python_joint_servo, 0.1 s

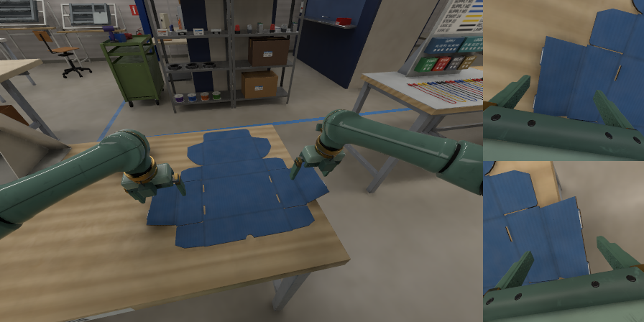R joints 79 57 -77 97 103 -93 -113, 537 -316 901, 17 6 -98, 0 -100 -6, 110. L joints 76 35 -74 98 99 -105 -88, 536 155 900, 17 -6 -98, 0 -100 6, 110. Torso joints 304. Base. Head -11 42. Camera 162 -15 1345, 73 -13 -67, -18 -98 0
right.servo_j([1.371, 0.991, -1.335, 1.690, 1.799, -1.625, -1.967])
right.gripper.move(0.110)
left.servo_j([1.334, 0.618, -1.290, 1.703, 1.728, -1.832, -1.533])
left.gripper.move(0.110)
torso.move(0.304)
base.move(0.000, 0.000, 0.000)
head.move(-0.183, 0.738)

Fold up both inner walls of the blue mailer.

right.servo_j([1.369, 0.984, -1.337, 1.691, 1.793, -1.624, -1.959])
left.servo_j([1.321, 0.616, -1.291, 1.699, 1.710, -1.820, -1.540])
head.move(-0.182, 0.739)
